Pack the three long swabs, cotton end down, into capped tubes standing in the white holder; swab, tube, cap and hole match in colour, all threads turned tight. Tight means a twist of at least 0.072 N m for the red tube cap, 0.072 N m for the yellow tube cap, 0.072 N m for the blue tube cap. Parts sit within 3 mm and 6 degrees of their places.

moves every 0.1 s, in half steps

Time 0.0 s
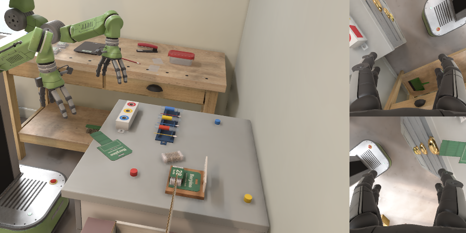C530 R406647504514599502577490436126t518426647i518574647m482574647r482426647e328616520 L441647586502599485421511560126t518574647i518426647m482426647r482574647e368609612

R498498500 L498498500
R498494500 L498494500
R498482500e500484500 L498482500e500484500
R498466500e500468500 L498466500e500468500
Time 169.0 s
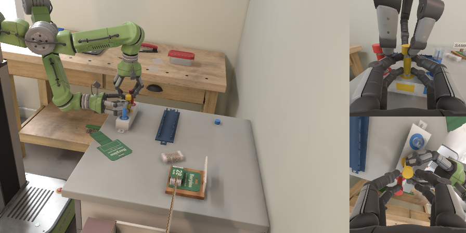C530 R466640535497599510405500468031t519477646i518524647m482523646r482477646e393585514 L467652531600500503503500400012t518513645i518485646m482485646r482513646e371603579

hold
hold
hold
hold
Rt500504500i500494499m500496500r500504500 Lt500485493i500522490m500523490r500477489
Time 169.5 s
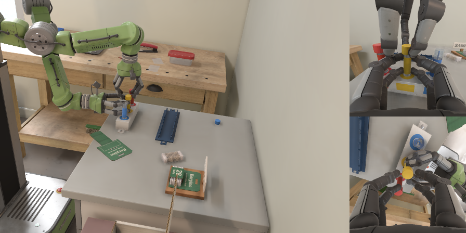C530 R466641535497599510405500467031t519477646i518524647m482523646r482477646e393586514 L467652531600500503503500400012t518513645i518485646m482485646r482513646e371603579

Lt500482491i500526487m500527487r500473486
Ri500494500 Lm500527486r500472485
Rt500504500i500495500m500496500r500504500 Li500527486
Rt500504500i500501500m500496500r500504500
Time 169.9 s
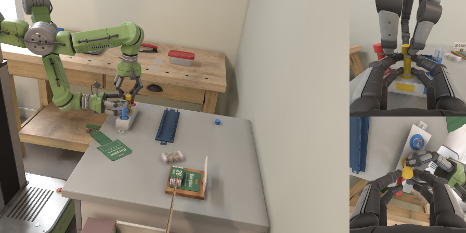C530 R466641535497599510405500468021t519481646i518518647m482519646r482482646e393586514 L467652531600500503503500400011t518512645i518486646m482486646r482512646e371603579

Rt500499500r500504500
Rt500503499i500494498m500497499r500503499
Rt500510496i500482494m500487495r500513495
Rt500518493i500472488m500477489r500523489
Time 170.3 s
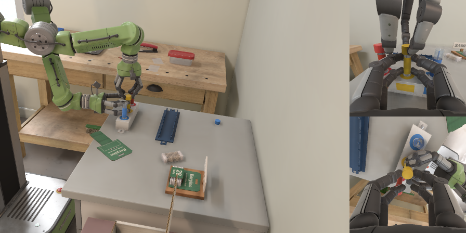C530 R466641535497599510405500468019t519482646i518517646m482510644r482490644e393586514 L467652531600500503503500400011t518512645i518486646m482486646r482512646e371603579

Rt500520491i500470486m500476488r500523488
R499498502500510500500t500521491i500470486m500483492
R502498501500532500500r500516492
R507498502500560500500
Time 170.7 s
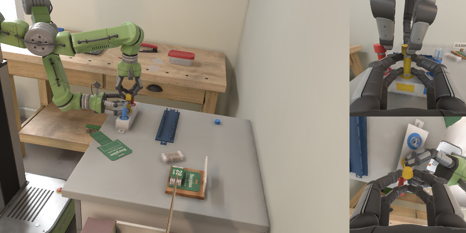C530 R467641535498599510401500483017t519483646i518516646m482505642r482495642e393586514 L467652531600500503503500400011t518512645i518486646m482486646r482512646e371603579

R511498501500584500500
R512498499500600500500
R511498495500606500500
R511498493500606500500
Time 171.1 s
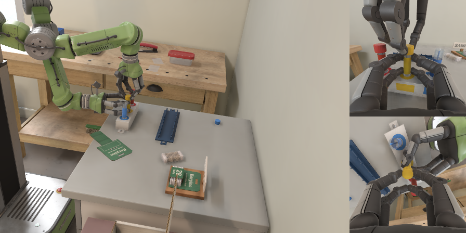C530 R470641535505599509415500553017t519484646i518517646m482505642r482495642e392590514 L467652531600500503503500400011t518512645i518486646m482486646r482512646e371603579

R508498492500606500500
R506498490500606498500
R505498486498606499500
R501498485500606500500
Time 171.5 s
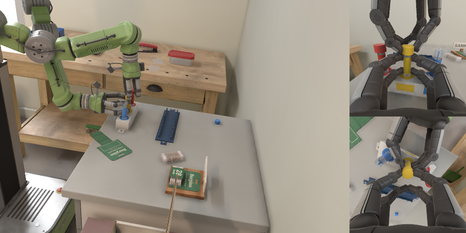C530 R472641532510600502478500597017t519484646i518517646m482505642r482495642e391593514 L467652531600500503503500400011t518512645i518486646m482486646r482512646e371603579

R499498486500606500500 L499500502
R497500486500604500500
R495498487500604500500
R491498488500606500500
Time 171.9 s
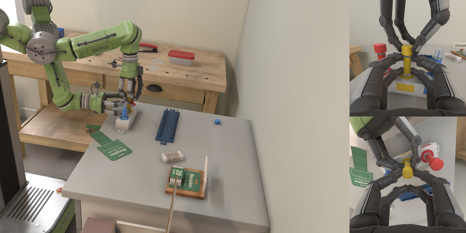C530 R472641529509600496544500590017t519484646i518517647m482505642r482495642e392595515 L467652531600500503503500400011t518513645i518486646m482486646r482512646e371603579

R489498488500606500500
R485498491500606500500
R484498494498606500500
R487498497498594500500
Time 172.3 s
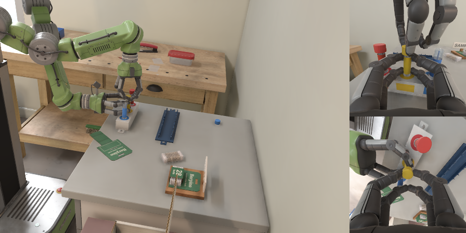C530 R469641527502599490597501524017t519484646i518517647m482505642r482495642e394595516 L467652531600500503503500400011t518513645i518486646m482486646r482512646e371603579

R489498499500574500500
R492498500500546500500
R494498500500520500500
R496498499
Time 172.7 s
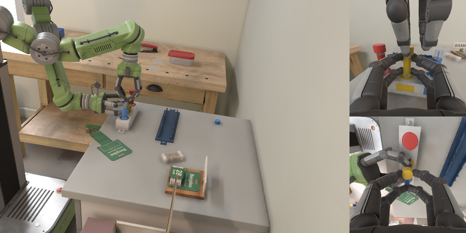C530 R468641527499599490600500496017t518483646i518516646m482505642r482495642e395595516 L467652531600500503503500400010t518512645i518486646m482485646r482512645e371603579

Lt500483492m500528485r500474486
hold
R498494499 L498498500500500500500
hold
hold
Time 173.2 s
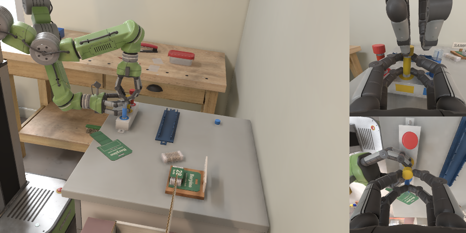C530 R468641527499599490600500496017t518483646i518516647m482505642r482495642e395595516 L467651530600499502502500400010t518512645i518486646m482485646r482511645e371603579

hold
R498496500500502500500t500518492i500472487m500486492r500514492 L497498503t500485493i500524488m500526487r500477489
Rt500508497i500487495m500493497r500507497 L495496503500496502500t500493497i500512496m500512495r500489496
R496496501500504500500t500499500i500500501m500500501r500500501 Lt500501500i500500501m500500501r500499500
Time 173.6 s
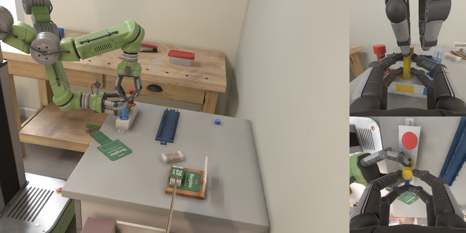C530 R468640527499599490600501495018t518482646i518516647m482506643r482494642e395595516 L467651530600500503503501400012t518512645i518485647m482485647r482512645e371603579

R496496499i500501500m500502500r500498500 L495498503498498500500i500499500m500499500r500501500
R496496499500504500500t500499500i500502500m500503500r500498500 Lt500502500i500499499m500499499
Rt500499499i500502499r500498499 L497498503t500501500i500498499m500499499r500501500
R498498500500502500500t500497500i500503500m500504500r500496500 Lt500503499i500497499m500497499r500502499
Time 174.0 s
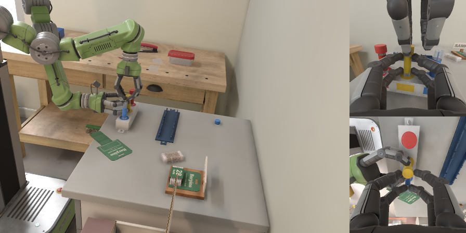C530 R467640527499599490600500493024t518481646i518520647m482509643r482492643e395595516 L466651531600500503503500400016t518515645i518483646m482483646r482515646e371603579

R498498500500502500500t500492500i500508499m500513502r500486502 Lt500503500m500497500r500502499
R498498500500502500500t500494500m500514503r500485503 L498498500t500502500r500502499
Ri500504500m500513503r500488503 Lr500502500
Ri500501500r500493502 Lt500499500m500499500
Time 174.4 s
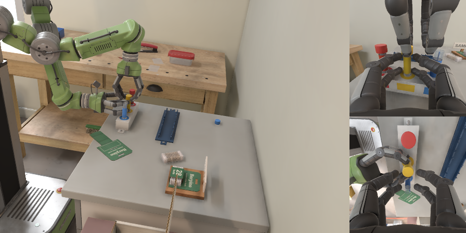C530 R468640527499599490600501492037t518474646i518527647m482523646r482477646e395595516 L467651531600500504504500400021t518518645i518481646m482480646r482517645e371603579

R496498501m500504501r500496501
hold
Rm500502500
R498502500m500501500 L498500500
